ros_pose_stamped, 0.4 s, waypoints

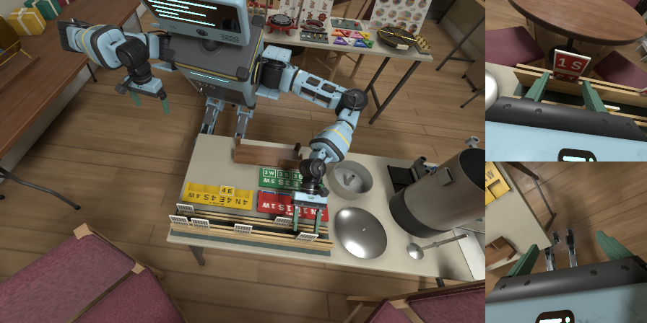R 409 -140 242, 0 0 -100, 0 -100 0, 110. L 623 523 99, 85 16 -50, 19 -98 0, 62. Base. Camera 923 343 833, -55 -12 -83, -30 95 6
right_pose: {position: {x: 0.4089, y: -0.1404, z: 0.2424}, orientation: {x: -1.000, y: 0.000, z: 0.000, w: 0.000}}
right_gripper: {position: 0.1100}
left_pose: {position: {x: 0.6234, y: 0.5232, z: 0.0986}, orientation: {x: -0.863, y: -0.082, z: -0.496, w: 0.048}}
left_gripper: {position: 0.0619}
base: {forward: 0.0000, left: 0.0000, turn_left: 0.000}

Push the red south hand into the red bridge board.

right_pose: {position: {x: 0.4088, y: -0.1404, z: 0.2424}, orientation: {x: -1.000, y: 0.000, z: 0.000, w: 0.000}}
left_pose: {position: {x: 0.6419, y: 0.5274, z: 0.0870}, orientation: {x: -0.862, y: -0.086, z: -0.496, w: 0.050}}
